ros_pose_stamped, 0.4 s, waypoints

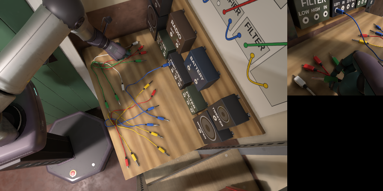R 551 270 34, 48 22 -85, 40 -91 -1, 0, tips 14 41 124, 18 62 126, 6 44 65, -10 41 58, -21 40 53. Base. Camera 404 -234 892, 15 27 -95, 92 -38 4
pose: {position: {x: 0.5508, y: 0.2703, z: 0.0345}, orientation: {x: -0.940, y: -0.198, z: -0.270, w: 0.060}}
gripper: {position: 0.0000}
thumb: {thumb_x: 0.0137, thumb_y: 0.0406, thumb_z: 0.1238}
index: {index_x: 0.0184, index_y: 0.0621, index_z: 0.1255}
middle: {middle_x: 0.0064, middle_y: 0.0436, middle_z: 0.0652}
ring: {ring_x: -0.0097, ring_y: 0.0407, ring_z: 0.0581}
little: {little_x: -0.0214, little_y: 0.0402, little_z: 0.0530}
base: {forward: 0.0000, left: 0.0000, turn_left: 0.000}

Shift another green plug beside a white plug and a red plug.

pose: {position: {x: 0.5505, y: 0.2704, z: 0.0385}, orientation: {x: -0.941, y: -0.198, z: -0.270, w: 0.060}}
thumb: {thumb_x: 0.0178, thumb_y: 0.0606, thumb_z: 0.1153}
index: {index_x: 0.0195, index_y: 0.0409, index_z: 0.1174}
middle: {middle_x: 0.0065, middle_y: 0.0446, middle_z: 0.0627}
ring: {ring_x: -0.0097, ring_y: 0.0420, ring_z: 0.0562}
little: {little_x: -0.0215, little_y: 0.0416, little_z: 0.0510}
